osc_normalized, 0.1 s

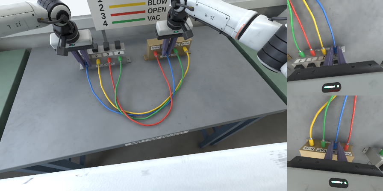R 652 -179 57, 23 2 -97, -9 100 -1, 14. L 620 190 57, 23 2 -97, -9 100 0, 14. Base. Head -7 57. Camera 136 -9 501, 54 -6 -84, -12 -99 0

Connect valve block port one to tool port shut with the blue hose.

[-0.020, -0.001, 0.000, 0.000, 0.000, 0.000, 1.00, -0.023, -0.004, -0.001, 0.000, 0.000, 0.000, 0.99, 0.003, 0.000, 0.000, 0.000, 0.000]
